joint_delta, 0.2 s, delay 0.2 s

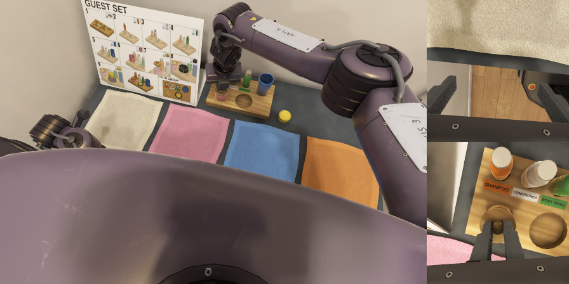R joints 79 -9 -98 49 -69 -12 129, 560 97 889, 19 6 -98, 31 -95 0, 14. L joints -23 -8 38 123 42 -102 -80, 210 440 842, 0 0 -100, 0 -100 0, 110. Torso joints 791. Base. Head 14 68. Camera 110 16 1477, 36 9 -93, 24 -97 0

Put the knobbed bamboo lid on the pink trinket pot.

R495500497497506498497496 B500500500
